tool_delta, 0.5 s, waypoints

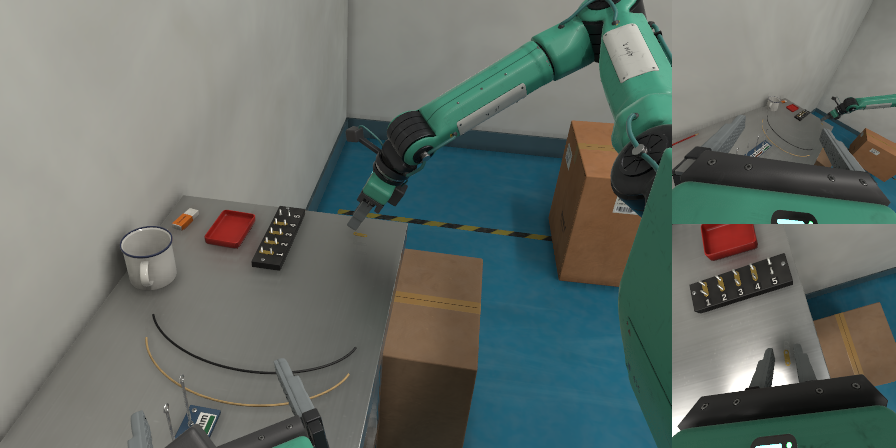R 42 719 1017, -43 89 13, 31 1 95, 28. L -98 430 347, -33 19 92, 93 -12 36, 110. Camera 759, 0 59 81, 100 0 0

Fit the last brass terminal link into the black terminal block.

R490502506500500500500 L500500501500500500500
